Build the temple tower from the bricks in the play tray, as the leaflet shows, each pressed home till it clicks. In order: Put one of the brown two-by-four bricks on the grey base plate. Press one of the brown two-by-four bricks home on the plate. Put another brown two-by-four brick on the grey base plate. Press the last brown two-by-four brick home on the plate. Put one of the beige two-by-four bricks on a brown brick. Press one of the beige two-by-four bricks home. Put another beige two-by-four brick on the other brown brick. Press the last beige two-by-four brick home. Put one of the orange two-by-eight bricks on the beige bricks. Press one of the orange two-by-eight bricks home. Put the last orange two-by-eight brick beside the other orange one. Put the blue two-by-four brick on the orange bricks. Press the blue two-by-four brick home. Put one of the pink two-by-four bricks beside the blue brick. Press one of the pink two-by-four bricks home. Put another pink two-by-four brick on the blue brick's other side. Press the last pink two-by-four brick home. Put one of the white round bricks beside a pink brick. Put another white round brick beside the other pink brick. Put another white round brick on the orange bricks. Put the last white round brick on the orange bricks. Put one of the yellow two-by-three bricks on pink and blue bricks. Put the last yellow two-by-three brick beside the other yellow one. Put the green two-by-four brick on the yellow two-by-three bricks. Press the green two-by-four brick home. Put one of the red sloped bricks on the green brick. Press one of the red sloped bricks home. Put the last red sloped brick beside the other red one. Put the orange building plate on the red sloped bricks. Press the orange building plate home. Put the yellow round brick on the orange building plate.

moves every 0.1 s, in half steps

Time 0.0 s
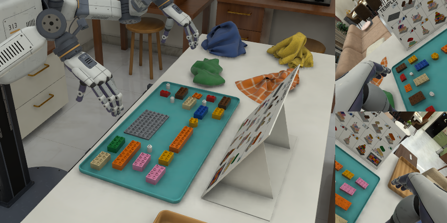C532 R454636472500600500592500461096t515488623i521606624m504606625r487607622l472604602e365623445 L507646596500600500408500539096t515512623i521394624m504394625r487393622l472396602e457641671

hold
hold
R501502506504500499500
R503506514510500500500
R504510524518500498500
R504514534526502498500
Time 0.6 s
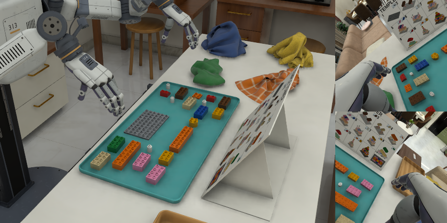C532 R454637475501600509592503461096t515488623i521606624m504606625r487607622l472604602e365624445 L507646596500600500408500539096t515512623i521394624m504394625r487393622l472396602e457641671

R504516544533502499500e496506499
R506516552541502499500e498508500
R504512563549504501500e498514500
R504510569558508503500e498520500
R503502575565510505500e491520498
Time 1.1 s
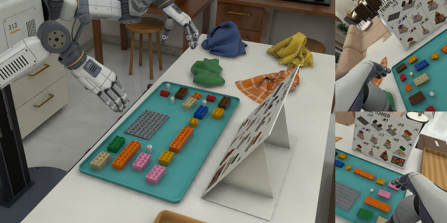C532 R456640492502587549590519461096t515488623i521606624m504606625r487607622l472604602e364627445 L507646596500600500408500539096t515512623i521394624m504394625r487393622l472396602e457641671

R500494578572512508500e489524498
R498482579581516512500e487526499
R499472576588520516500e490526500
R501460567594522523500e488532501
R503450555598524531500e490530502
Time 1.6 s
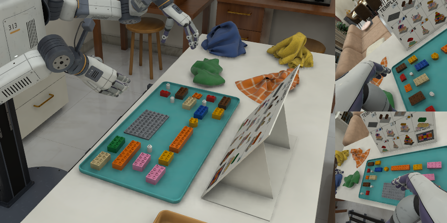C532 R456631513506532595579556476096t515488623i521606624m504606625r487607622l472604602e362634445 L507646596500600500408500539096t515512623i521394624m504394625r487393622l472396602e457642671

R507440537603526538500e486530501
R513434520609528544500e484530502
R520434497613528552500e482532502
R527436475616526559500e480532503
R535438455617526563500e482526502
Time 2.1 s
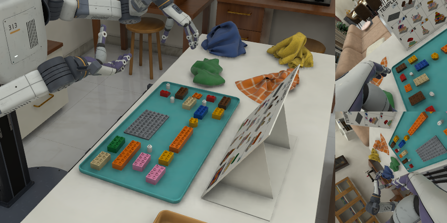C532 R461613515531455584551582526096t515488623i521606624m504606625r487607622l472604602e358641445 L507646596500600500408500539096t515512623i521394624m504394625r487393622l472396602e457642671

R544436442622526564500e488512501
R549440435622526564500e491500498
R551456429620524566500e495492497
R548482423619522569500e497486497
R543508422619522571500
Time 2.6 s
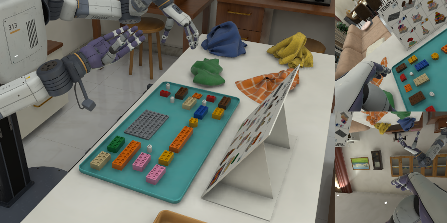C532 R476601492582443495525528593096t515488623i521606624m504606625r487607622l472604602e356641445 L507646596500600500408500539096t515512623i521394624m504394625r487393622l472396602e457641671

R537538428617522569500
R527562438614522568500
R515582449613524570500
R501592461606526568500e495480495
R484594469599530565500e490478494
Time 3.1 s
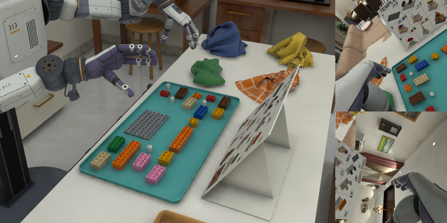C532 R481620477589518458546462580096t515488623i521606624m504606625r487607622l472604602e355638444 L507646596500600500408500539096t515512623i521394624m504394625r487393622l472396602e457642671

R471580474587534558500e493478496
R459568481578538554500e490478494
R451556485569540548500e493476496
R446550488562540545500e488476494
R442546491553540541500e491480496
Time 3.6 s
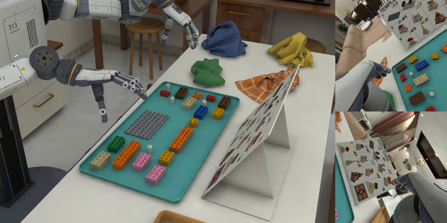C532 R467641473549582470587455521096t515488623i521606624m504606625r487607622l472604602e352632443 L507646596500600500408500539096t515512623i521394624m504394625r487393622l472396602e457641671

R439542496546540539500e491480496
R440538500541540536500e498482499
R440530500534538533500e493482497
R443526503530534530500e493486497
R449520502525530527500e493486497
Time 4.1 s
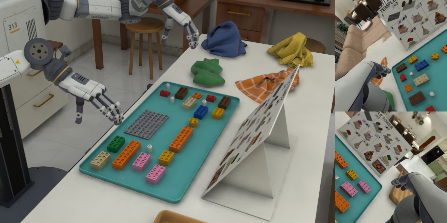C532 R451650474516598490596482479096t515488623i521606624m504606625r487607622l472604602e350628442 L507646596500600500408500539096t515512623i521394624m504394625r487393622l472396602e457641671

R455516502520526524500
R461512501515522519500
R467510501510518516500
R476506502507514511500
R484504502504508507500
